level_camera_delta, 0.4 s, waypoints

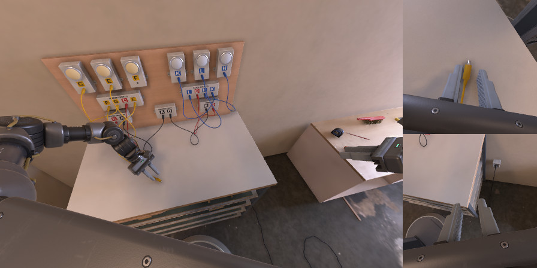R 472 414 268, -38 76 53, 81 -1 58, 25. L -227 696 320, 50 82 -29, -50 0 -87, 25. Base. Head 12 50. Camera 746, 0 77 64, 100 0 0

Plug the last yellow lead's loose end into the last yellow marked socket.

R500500501 L503533500500499500500 B500500500
